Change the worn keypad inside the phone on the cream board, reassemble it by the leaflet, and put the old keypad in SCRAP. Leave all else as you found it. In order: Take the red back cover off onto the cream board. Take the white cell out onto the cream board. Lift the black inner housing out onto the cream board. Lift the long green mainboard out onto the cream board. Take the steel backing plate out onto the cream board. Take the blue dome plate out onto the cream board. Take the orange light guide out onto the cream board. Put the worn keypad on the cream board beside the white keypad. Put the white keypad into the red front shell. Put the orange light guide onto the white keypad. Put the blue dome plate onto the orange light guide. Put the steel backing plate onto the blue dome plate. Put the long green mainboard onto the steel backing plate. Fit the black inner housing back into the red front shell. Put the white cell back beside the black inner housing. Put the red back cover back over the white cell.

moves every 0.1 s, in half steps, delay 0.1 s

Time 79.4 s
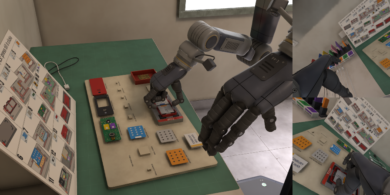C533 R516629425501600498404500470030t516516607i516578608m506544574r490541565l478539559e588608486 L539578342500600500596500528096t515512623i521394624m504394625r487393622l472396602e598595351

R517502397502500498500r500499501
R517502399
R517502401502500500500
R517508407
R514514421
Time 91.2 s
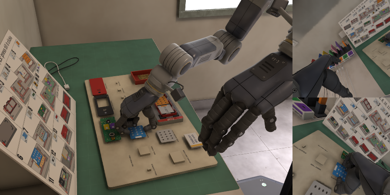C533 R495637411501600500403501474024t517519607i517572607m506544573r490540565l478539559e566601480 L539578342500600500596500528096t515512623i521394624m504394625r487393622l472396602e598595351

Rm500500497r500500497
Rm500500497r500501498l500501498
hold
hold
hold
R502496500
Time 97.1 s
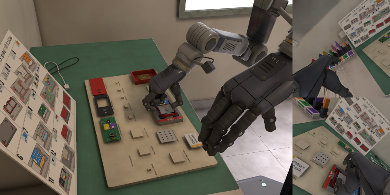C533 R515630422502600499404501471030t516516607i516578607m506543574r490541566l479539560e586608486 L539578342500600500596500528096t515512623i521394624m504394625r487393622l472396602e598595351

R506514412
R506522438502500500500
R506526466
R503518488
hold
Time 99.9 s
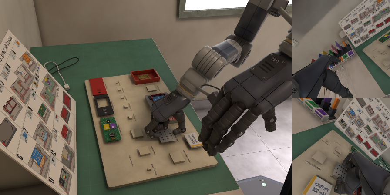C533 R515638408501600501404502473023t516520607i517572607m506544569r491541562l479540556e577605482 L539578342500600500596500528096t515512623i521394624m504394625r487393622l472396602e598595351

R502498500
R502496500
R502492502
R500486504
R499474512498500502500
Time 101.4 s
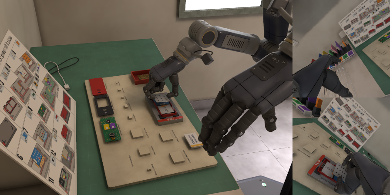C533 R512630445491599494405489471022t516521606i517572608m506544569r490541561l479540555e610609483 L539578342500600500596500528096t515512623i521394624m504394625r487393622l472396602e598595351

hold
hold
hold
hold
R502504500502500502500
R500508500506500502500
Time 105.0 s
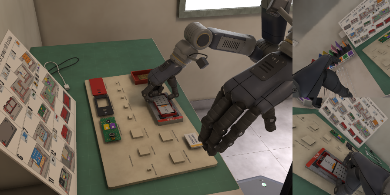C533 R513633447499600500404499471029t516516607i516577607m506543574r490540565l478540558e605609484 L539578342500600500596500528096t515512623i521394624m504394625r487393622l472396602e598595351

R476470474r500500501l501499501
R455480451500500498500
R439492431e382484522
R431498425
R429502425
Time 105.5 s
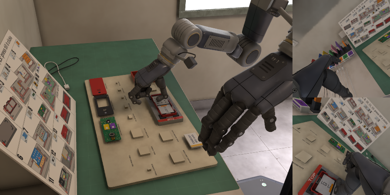C533 R499629433500600501404500471029t516516607i516577607m506543574r490540566l479539559e580606489 L539578342500600500596500528096t515512623i521394624m504394625r487393622l472396602e598595351

R430502421498500498500
R430502421
R433506425
R441512434
R459522453
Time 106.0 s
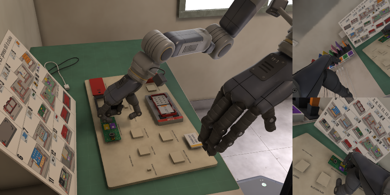C533 R480631412502600501404502471029t516516607i516577607m506543574r490540566l479539559e556594478 L539578342500600500596500528096t515512623i521394624m504394625r487393622l472396602e598595351

R478526474500500500500
R493520491
hold
hold
hold
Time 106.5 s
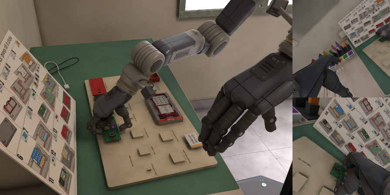C533 R477635409502600501404502471029t516516607i516577607m506543574r490540566l479539559e554592475 L539578342500600500596500528096t515512623i521394624m504394625r487393622l472396602e598595351

hold
R502506502
R504510502
R504510502
R502506502
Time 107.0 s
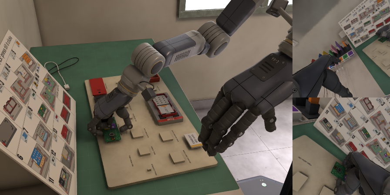C533 R477637409502600501404502471029t516516607i516577607m506543574r490540566l479539559e554592475 L539578342500600500596500528096t515512623i521394624m504394625r487393622l472396602e598595351

hold
hold
Rt500504499i500496500
Rt500505499i500495500
Ri500495500
Rt501504500i501495500
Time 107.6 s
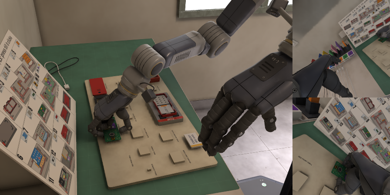C533 R477638409502600501404502471024t516519606i516574607m506543574r490540566l479539559e554592475 L539578342500600500596500528096t515512623i521394624m504394625r487393622l472396602e598595351

Rt500501500i500499500r500500499
R502500500t500502499i500498499m500500497r500500497l500500498
Rt500502499
Rt500503499i500497499m500500497r500500497l501500497
Rm500500497r500500497
Rm500500497l500500498
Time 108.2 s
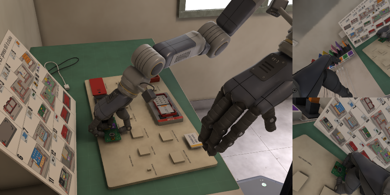C533 R477637409502600501404502471023t516520606i517573607m506543571r490540563l479540556e554592475 L539578342500600500596500528096t515512623i521394624m504394625r487393622l472396602e598595351

Rm500500497r500501497l500501498
hold
R502498502
R502496502
R502492502
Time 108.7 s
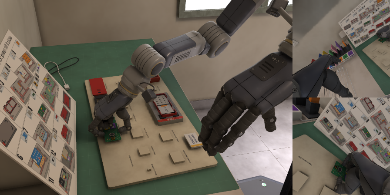C533 R477637409502600501404502471023t516520606i516573607m506544567r490541560l479541554e554592475 L539578342500600500596500528096t515512623i521394624m504394625r487393622l472396602e598595351

R502486502
R508474507
R519466513500500502500
R542470529e526522532
R565478545498500504500e549536544
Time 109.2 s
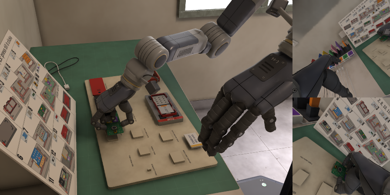C533 R482631412501600501404501471023t516520606i516573607m506543567r490541560l479541554e557595479 L539578341500600501596500528096t515512623i521394624m504394625r487393622l472396602e598595351

R578486556498500504500
R584494558500500506500
R586498558500500506500
R584498558500500504500
R580498556500500504500
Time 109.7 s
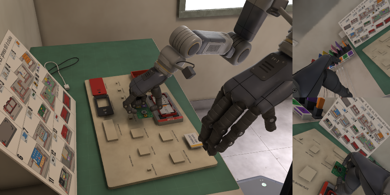C533 R504629427495600499404495471023t516520606i516573607m506543567r490541560l479541554e583607488 L539578342500600501596500528096t515512623i521394624m504394625r487393622l472396602e598595351

R573502549500500504500
R553510538
R532516524
R515512511
R504506504
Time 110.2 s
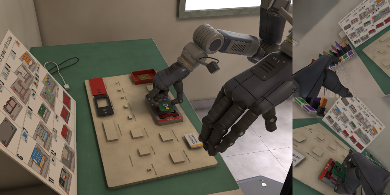C533 R516631435493600498404493471023t516520606i516573608m506543567r490541560l479541554e605609485 L539578342500600500596500528096t515512623i521394624m504394625r487393622l472396602e598595351

hold
hold
hold
R502502502
R502508502498498502500
R502508502
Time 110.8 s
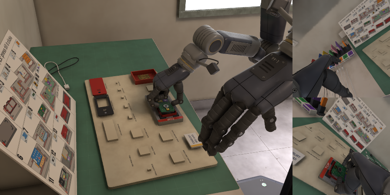C533 R516632436493600498405493471023t516520606i516573608m506543567r490541560l479541554e606609485 L539578342500600500596500528096t515512623i521394624m504394625r487393622l472396602e598595351

R504506500
R504502502
R504500502500500498500
R502500502502500494500
R502502500503500490500
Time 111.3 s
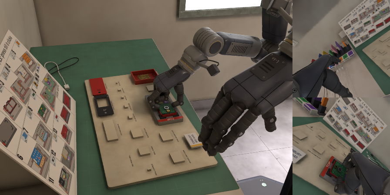C533 R516633436495600499405495470023t516520606i516573608m506543567r490541560l479541554e606609485 L539578342500600500596500528096t515512623i521394624m504394625r487393622l472396602e598595351

R500502500503500492500
R500504502502500494500
R502504502
R502504500
hold
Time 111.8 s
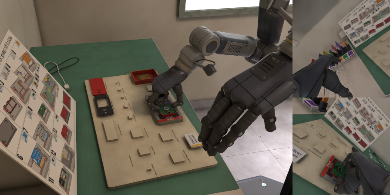C533 R516634436499600500404499471023t516520606i516573607m506543567r490541560l479541554e602609486 L539578342500600500596500528096t515512623i521394624m504394625r487393622l472396602e598595351

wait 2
R502502502t500501500i500498500
R502500502t500500501i500500501
Rt500498500i500502500
Rt499497500i500503500
Rt499497500i500504500
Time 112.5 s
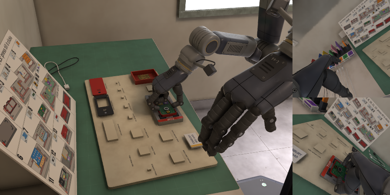C533 R516634436500600500404500470025t516519606i516574608m506543567r490541560l479541554e602609486 L539578342500600500596500528096t515512623i521394624m504394625r487393622l472396602e598595351

Rt500498500
Rm500500502r500500502l500500502
Rm500500505r500500503l500498503
Rt500499500m500500505r500500503
R502492500m500500504r500500503l501499503
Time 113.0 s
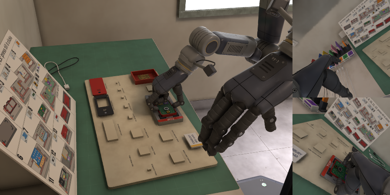C533 R516634436500600500404500471028t516517606i516578608m506543571r490541562l478539556e602609486 L539578342500600500596500528096t515512623i521394624m504394625r487393622l472396602e598595351

R498484502t500498501i499501501
R484476505m500500502r500500502
R465474508r500500502l500500501
R437482512
R415492516
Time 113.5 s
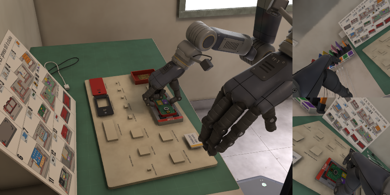C533 R511629437499600500404500470031t516515607i516579609m506543574r490541565l479539559e592608488 L539578342500600500596500528096t515512623i521394624m504394625r487393622l472396602e598595351

R402498519
R401500517500502498500e407472517
R400502519e409466515
R400504519
R407508517
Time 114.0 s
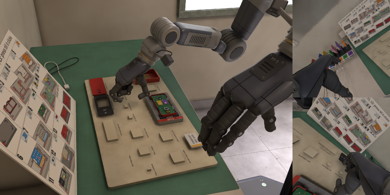C533 R483630442501600501404502471031t516515607i516579609m506543574r490541566l479539559e567601491 L539578342500600500596500528096t515512623i521394624m504394625r487393622l472396602e598595351

R417514516
R443522512
R471526506
R492518503
hold
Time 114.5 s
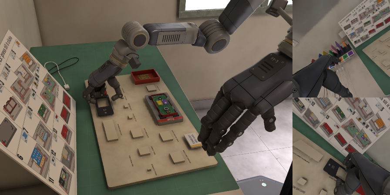C533 R467635444501600500404501471031t516515607i516579609m506543574r490541566l479539559e559595491 L539578342500600500596500528096t515512623i521394624m504394625r487393622l472396602e598595351

R502500502500500500500
R502500500
hold
hold
hold
R502504500500502500500
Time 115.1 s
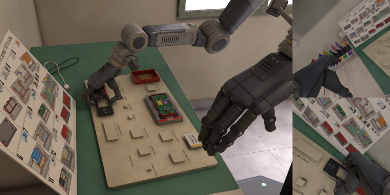C533 R467635444501600500404501471031t516515607i516579609m506543574r490541566l479539559e559595491 L539578342500600500596500528096t515512623i521394624m504394625r487393622l472396602e598595351

R502512500
R502512502
R502506502
hold
hold
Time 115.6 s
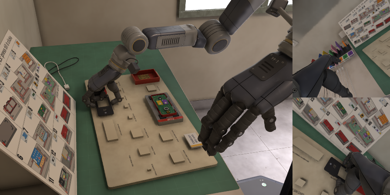C533 R467638445501600500404501472031t516515607i516579609m506543574r490541566l479539559e559596490 L539578342500600500596500528096t515512623i521394624m504394625r487393622l472396602e598595351

R502500500t500503499i500496499
Rt501505499i501496499
Ri501496499
Rt500502499i500498499
Rt500504499i501496498m500500497r500500498l500501498
Rr500500497l501500497
Ri501496499m500500497l501500497
Rm500500497r500500497l501500498
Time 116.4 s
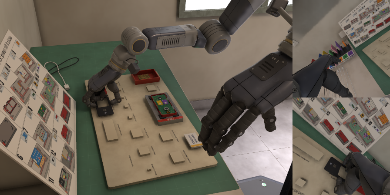C533 R467638444501600500404501472027t516518607i517576607m506543572r490541564l479539557e559596490 L539578342500600500596500528096t515512623i521394624m504394625r487393622l472396602e598595351

Rm500500497r500500497l500500498
Rt500504499m500500497l500500498
Rm500500497r500500497l500501498
hold
R502496500m500500497r500501498l500501499
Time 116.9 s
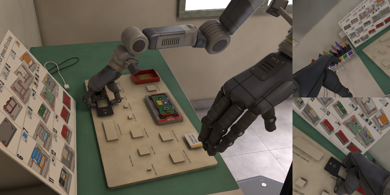C533 R467638444501600500404501472027t516518607i517577607m506543567r490541560l479540554e559596490 L539578342500600500596500528096t515512623i521394624m504394625r487393622l472396602e598595351

R502494500
R502490502m500501498r499501499l500501499
R504486502
R510476501
R522468498
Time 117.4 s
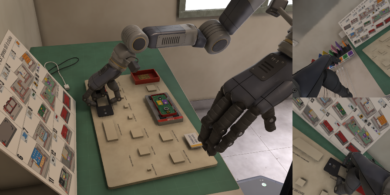C533 R467636445501600500404501472027t516519607i517576607m506544564r490542558l478541553e559596491 L539578342500600500596500528096t515512623i521394624m504394625r487393622l472396602e598595351

R552468496496500500500
R581476494494500498500
R595486495492500497500
R601492493490498497500
R603496493490498497500
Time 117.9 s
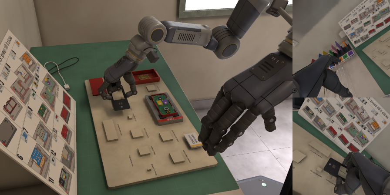C533 R485629443502600495404500472027t516519607i517576607m506544564r490542558l478541552e576604491 L539578342500600500596500528096t515512623i521394624m504394625r487393622l472396602e598595351

R603498493490500497500
R599498493492500497500
R589500492494498498500
R569504493
R546508497
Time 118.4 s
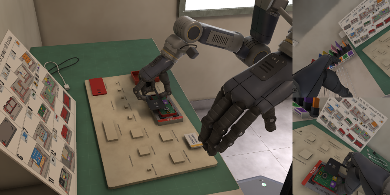C533 R511629441503599488404499471027t516519607i517576607m506544564r490542558l478541552e600609486 L539578342500600500596500528096t515512623i521394624m504394625r487393622l472396602e598595351

R522506500
hold
R502500500498500498500
R502498500
R502498502500500500500
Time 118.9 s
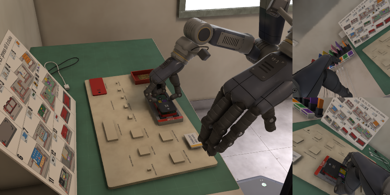C533 R515630440504599487404500471027t516519607i517576607m506544564r490542558l478541552e603609485 L539578342500600500596500528096t515512623i521394624m504394625r487393622l472396602e598595351

hold
hold
hold
R500500502490502497500
R500500504482502495500
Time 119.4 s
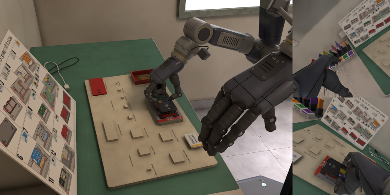C533 R515630440504599487404500471027t516519607i517576607m506544564r490542558l478541552e603609485 L539578342500600500596500528096t515512623i521394624m504394625r487393622l472396602e598595351

R502502504486502495500
R504506502
R502506500
R502504500
R502502502
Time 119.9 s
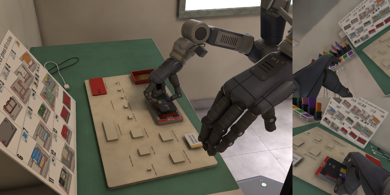C533 R515631440507598479404501472027t516519607i517576607m506544564r490542558l478541552e604609484 L539578342500600500596500528096t515512623i521394624m504394625r487393622l472396602e598595351

R502502504
R500500504504500502500
R500500502508500503500
R502502498510500503500
R502504498508500503500
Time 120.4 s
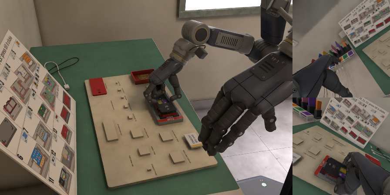C533 R515632441506598483404501472027t516519607i517576607m506544564r490542558l478541552e604609485 L539578342500600500596500528096t515512623i521394624m504394625r487393622l472396602e598595351

R502504500
R502504502
R502504502
R502504500
hold
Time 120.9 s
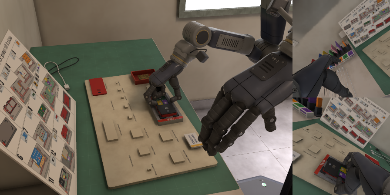C533 R515633441505599485404501472027t516519606i517576607m506544564r490542558l478541552e605609484 L539578342500600500596500528096t515512623i521394624m504394625r487393622l472396602e598595351

hold
Rt501503500i500497500
R502500500t500501500i500499500
Rt500499500i500501500
Rt499498501i500502501
hold
Rt500499500
Ri500502501
Ri500503501
R500498500
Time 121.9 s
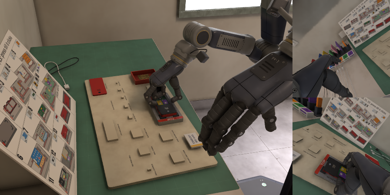C533 R515633441505599485404501472029t516517607i517577608m506544564r490542558l478541552e605609484 L539578342500600500596500528096t515512623i521394624m504394625r487393622l472396602e598595351

R500492500
R502486498t500504500i499501500m500499510r500499508l501498507
R511480483502500500500t500502500i500496499
R521478461504500500500t500504499i500494498m500500504r500500503l500499503
R533486436506500502500t500502500i500495500m500500502r500500502l500500502
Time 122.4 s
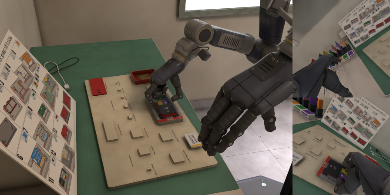C533 R517629436505599487404501472025t516519606i516575607m506543573r490541565l479539559e602609485 L539578342500600500596500528096t515512623i521394624m504394625r487393622l472396602e598595351

R542496415508498503500t500501500i500499500m500500501l500500501
R549502403512498503500i500499500m500500502
R549504401514500505500i500498500e422492502
R547508405512500505500i500499500
R542514417510500503500
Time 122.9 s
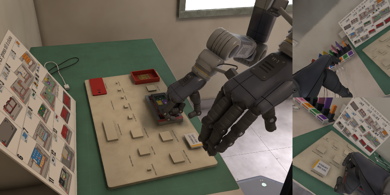C533 R529630411501600497404501472022t516521606i517572607m506543574r490540566l479539560e587608486 L539578342500600500596500528096t515512623i521394624m504394625r487393622l472396602e598595351

R533520438506500500500
R519522465502500500500
R509516487
hold
hold
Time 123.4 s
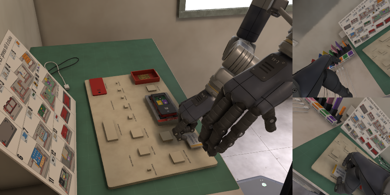C533 R533634402501600501404501472022t516521606i517573607m506543574r490540566l479539560e580606482 L539578342500600500596500528096t515512623i521394624m504394625r487393622l472396602e598595351

hold
hold
R502506500500498500500
R504512500
R504510502500498500500
R502506502
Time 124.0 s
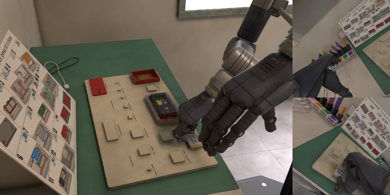C533 R534636402501600501404501471022t516521606i517573607m506543574r490540566l479539560e581607482 L539578342500600500596500528096t515512623i521394624m504394625r487393622l472396602e598595351

hold
hold
R502500502t501504500i501496500
Rt501505500i501495500
hold
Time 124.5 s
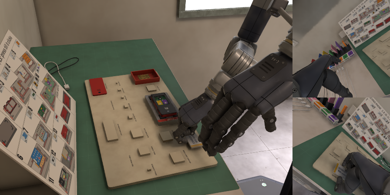C533 R534637402501600501404501470018t517523606i517570607m506543574r490540566l479539560e582607482 L539578342500600500596500528096t515512623i521394624m504394625r487393622l472396602e598595351

Rt500503500i500495500
Rt500500499i500498499
Rt500502499i500497499m500500497r500500497l500500497
Rl501500497
Rt500504499i500496499m500500497r500500497
Rm500500497r500500497l501501498
